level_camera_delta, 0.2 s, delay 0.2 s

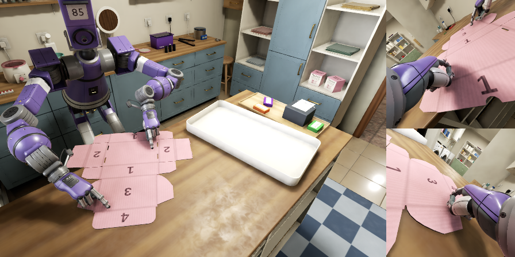R -332 691 476, 22 97 -11, 86 -25 -44, 0, tips 33 78 94, 29 111 121, 6 40 64, -10 38 59. L -177 687 830, 7 98 -16, -38 18 91, 0, tips 33 -78 94, 29 -113 120, 6 -40 64, -10 -38 59. Base. Camera 685, 2 60 80, 100 -3 0

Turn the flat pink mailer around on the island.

R561511505500500502500t500500500i498491503m500500500r500500500 L478507524505501502500t500500500i498519505m500500500 B500500500
